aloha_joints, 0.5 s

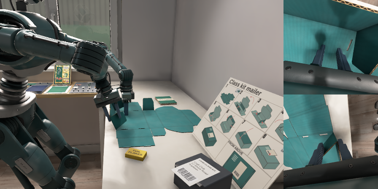R joints 82 31 -112 117 52 -73 8, 397 -97 62, 31 -2 -95, -95 2 -31, 39. L joints 74 22 -103 83 77 -70 64, 468 80 15, 0 0 -100, 2 100 0, 31. Torso joints 387. Base. Camera 369 -996 441, 16 94 -29, 99 -16 2
[1.299, 0.382, -1.798, 1.448, 1.348, -1.218, 1.118, 0.28, 1.424, 0.542, -1.950, 2.049, 0.911, -1.281, 0.137, 0.35, 0.387, 0.000, 0.000, 0.000]

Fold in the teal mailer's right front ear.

[1.277, 0.377, -1.804, 1.423, 1.340, -1.190, 1.103, 0.28, 1.404, 0.396, -1.932, 1.940, 0.966, -1.291, 0.154, 0.11, 0.385, 0.000, 0.000, 0.000]
